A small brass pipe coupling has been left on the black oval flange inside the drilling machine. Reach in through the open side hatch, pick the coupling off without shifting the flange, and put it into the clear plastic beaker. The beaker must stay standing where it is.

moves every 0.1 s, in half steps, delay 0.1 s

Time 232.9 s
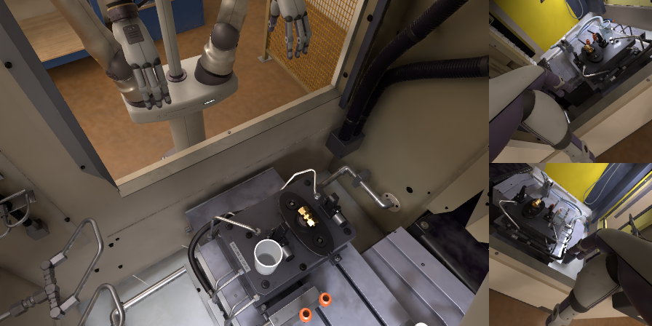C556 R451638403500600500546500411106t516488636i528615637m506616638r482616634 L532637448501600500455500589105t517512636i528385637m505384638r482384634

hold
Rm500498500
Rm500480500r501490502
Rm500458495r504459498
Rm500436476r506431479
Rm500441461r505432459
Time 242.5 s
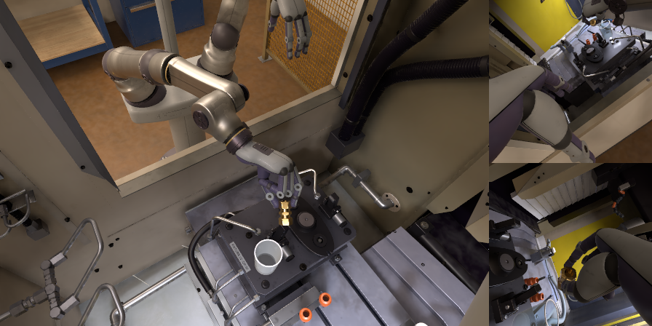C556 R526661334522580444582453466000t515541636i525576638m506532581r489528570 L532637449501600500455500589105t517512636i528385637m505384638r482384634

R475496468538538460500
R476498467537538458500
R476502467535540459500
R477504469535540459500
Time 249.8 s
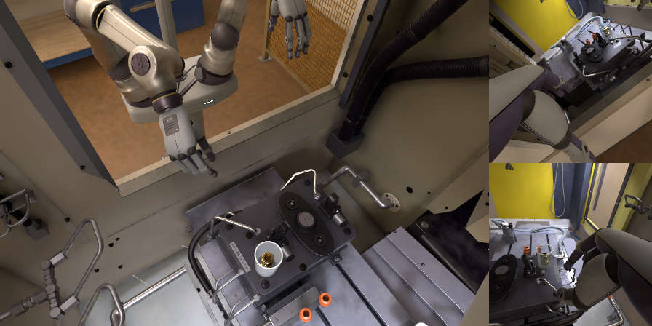C556 R483653361547588491503489401013t517527637i525576638m506536598r489531588 L532637448501600500455500589105t517512636i528385637m505384638r482384634

R419480614504490507500
R422484610503490505500
R429488602503490505500
R440492589503490505500
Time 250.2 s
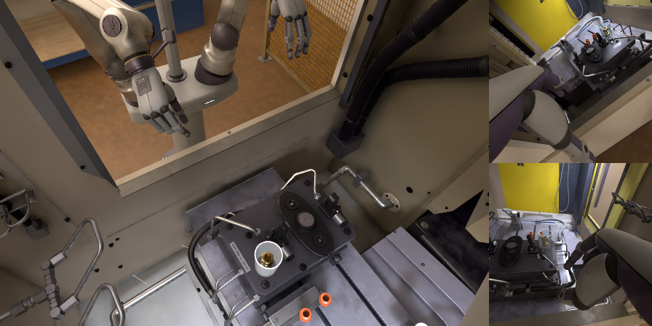C556 R466649385544589495510490401013t517527637i525576638m505536598r489531588 L532637448501600500455500589105t517512636i528385637m505384638r482384634

R459498564
R475500542504496503500
R490500521
hold
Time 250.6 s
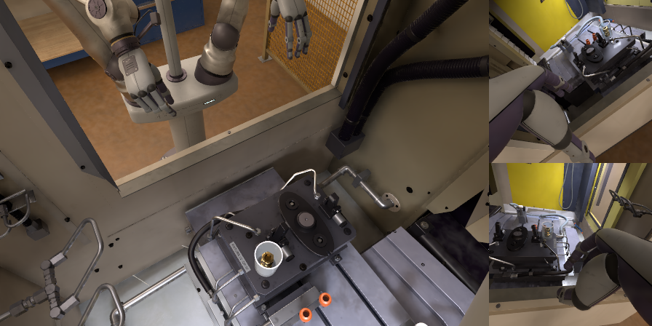C556 R459649395543590498514491401013t517527637i525576638m506536598r489531588 L532637449501600500455500589105t517512636i528385637m506384638r482384634

hold
hold
R499500498
hold
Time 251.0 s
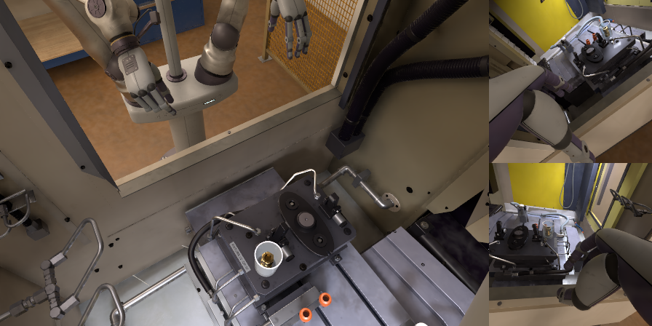C556 R459649395543590498514491401013t517527637i525576638m505536598r489531588 L532637449501600500455500589105t517512636i528385637m506384638r482384634

R500500500
hold
hold
hold
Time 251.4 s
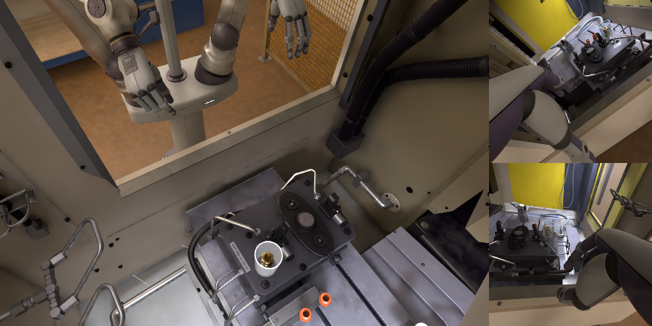C556 R459649395543590498514491401013t517527637i525576638m505536598r489531588 L532637448501600500455500589105t517512636i528385637m506384638r482384634

hold
hold
hold
hold
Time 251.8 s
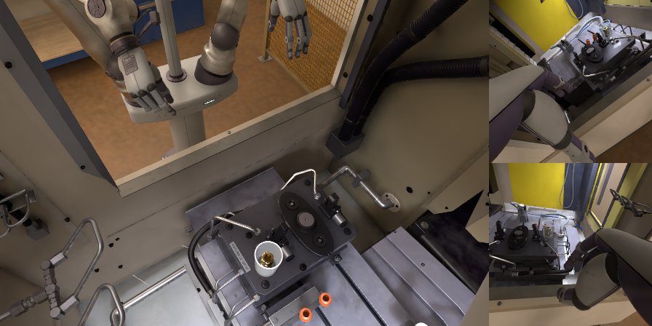C556 R459649395543590498514491401013t517527637i525576638m506536598r489531588 L532637448501600500455500589105t517512636i528385637m506384638r482384634

done
